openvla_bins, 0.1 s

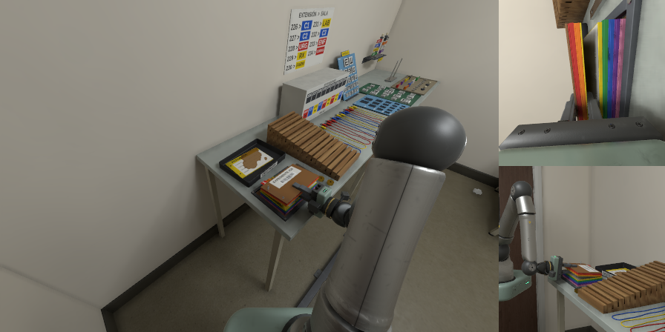R 174 84 696, -68 -38 62, 9 80 59, 17. Base. Head 0 42. Camera 588, 0 -74 -67

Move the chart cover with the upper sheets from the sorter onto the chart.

127 126 127 129 128 127 66 128 128 128 128 128
